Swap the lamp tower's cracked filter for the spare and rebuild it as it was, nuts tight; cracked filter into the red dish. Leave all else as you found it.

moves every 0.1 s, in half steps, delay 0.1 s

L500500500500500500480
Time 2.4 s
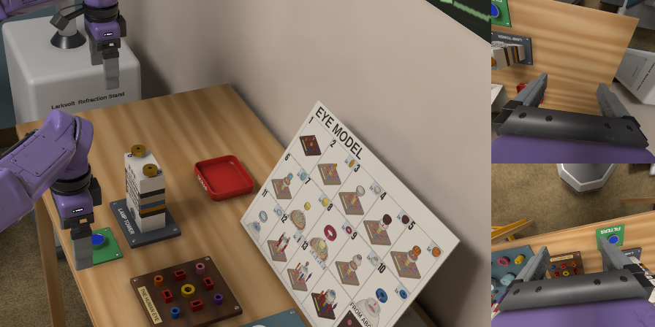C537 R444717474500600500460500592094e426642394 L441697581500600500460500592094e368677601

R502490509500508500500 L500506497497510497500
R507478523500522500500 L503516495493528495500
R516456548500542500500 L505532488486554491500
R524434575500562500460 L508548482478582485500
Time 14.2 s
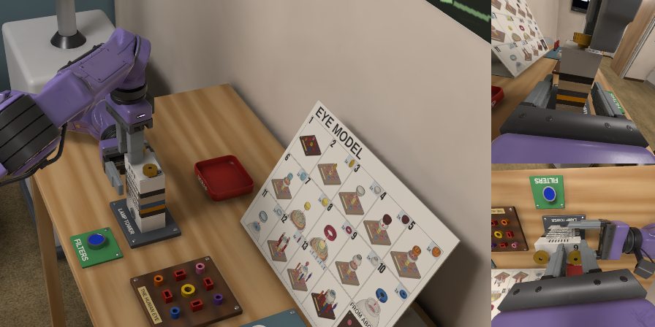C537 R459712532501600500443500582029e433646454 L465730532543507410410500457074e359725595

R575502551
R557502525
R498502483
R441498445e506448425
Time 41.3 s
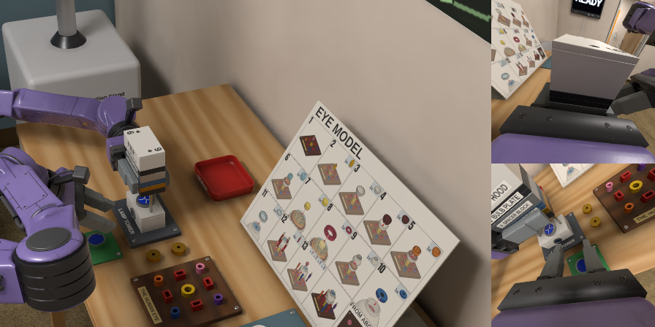C537 R452731512573559533526521406038e450674426 L471719520543507410410500457054e366722592

R522494564486476433500e496504592
R545504559490486453500e496504565
R557512546495492473500e496502535
R555512532e499500514
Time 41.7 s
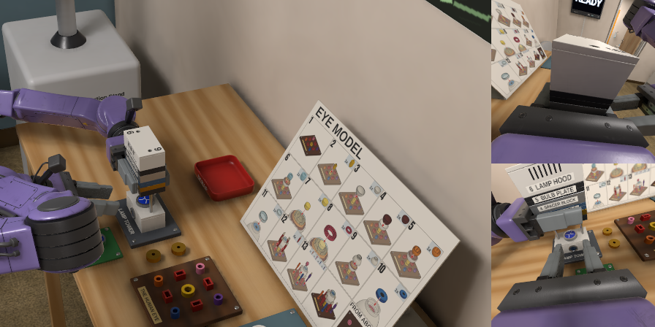C537 R455730522585533540542502409038e450674438 L471719520543507410410500457054e366722592

R537510518
R521504508
hold
hold
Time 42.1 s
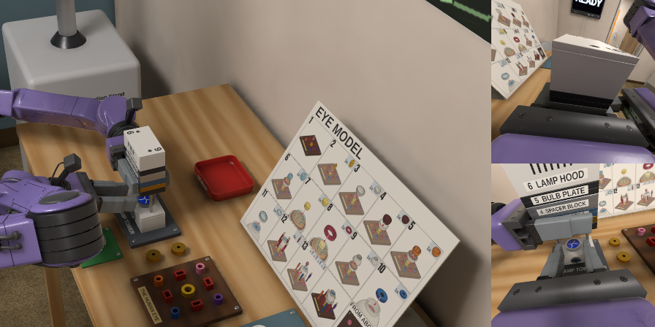C537 R461731525586530541543500410038e450674439 L471719520543507410410500457054e366722592

hold
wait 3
R496498498 L497494500
hold
hold
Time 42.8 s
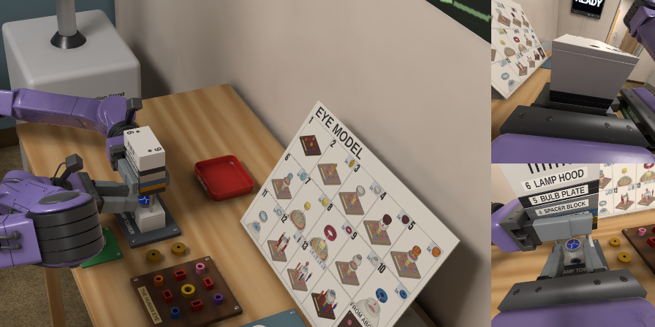C537 R461731525586531541543500410038e450674439 L471719520543507410410500457054e366722592

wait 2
R501500501
R504500504
R508502506
R509502508
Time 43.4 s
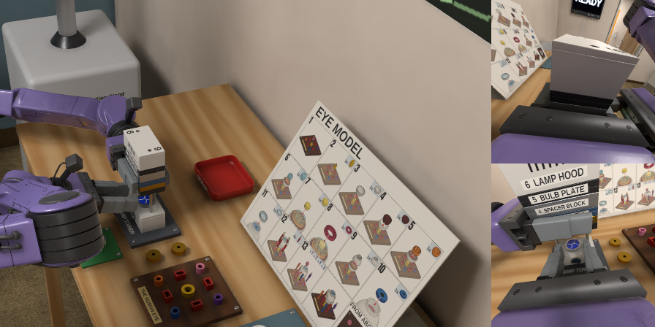C537 R461732526586531541543500410038e450674439 L471719520543507410410500457054e366722592

R511504506
R511504506
R511502506
R511500506
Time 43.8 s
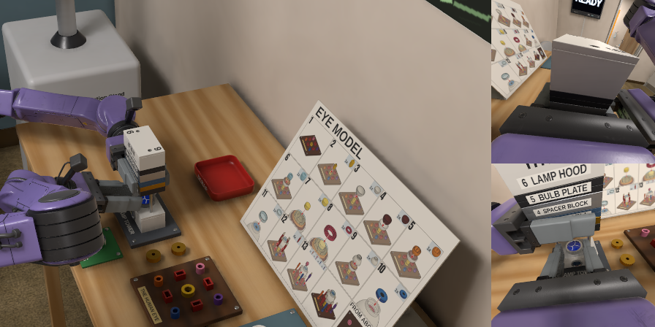C537 R463732527586531541543500410038e450674440 L471719520543507410410500457054e366722592

R511500506
R512500505
R512500505
R514500506
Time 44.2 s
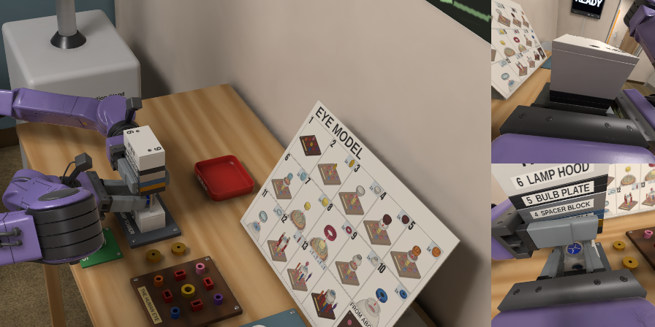C537 R465733528586531541543500410038e449674440 L471719520543507410410500457054e366722592

R512502505
R512500505
R510500505
hold
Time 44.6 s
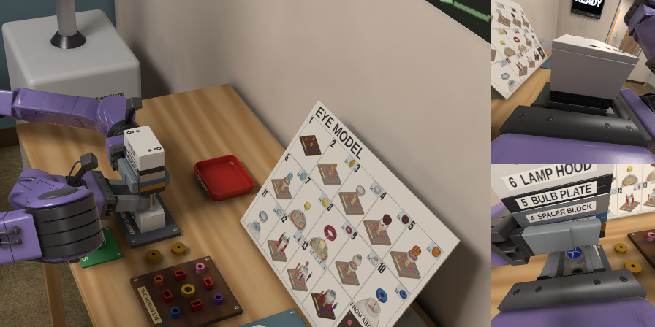C537 R468733529586531541543500410038e449673440 L471719520543507410410500457054e366722592

hold
hold
hold
R499500499500500500491
hold
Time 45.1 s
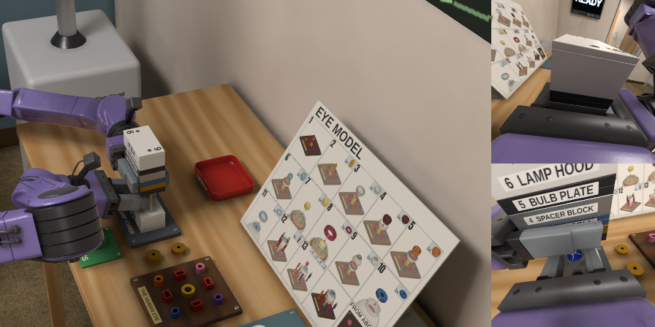C537 R468733529586531541543500410038e449673441 L471719520543507410410500457054e366722592

hold
hold
R497496500500500500493e502506496
R497488500500500500504
R497486500
